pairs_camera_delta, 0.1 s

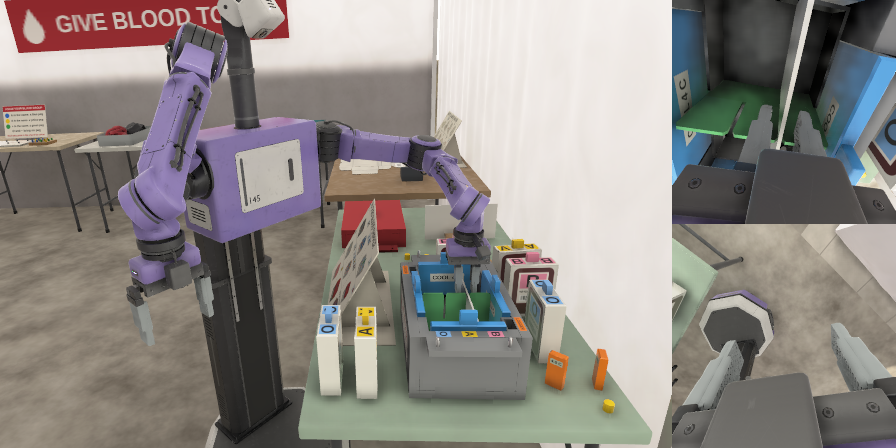R -258 158 742, 5 93 36, -69 29 -66, 94. L 318 155 1113, 6 93 35, 100 -2 -9, 26. Base. Camera 724, -5 -93 -36

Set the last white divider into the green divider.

R: position x=+0 y=+0 z=+0 | L: position x=-2 y=-42 z=-10 rotation rx=+0.0 ry=-0.5 rz=-0.2 | base forward=+0 left=+0 turn_left=+0.0
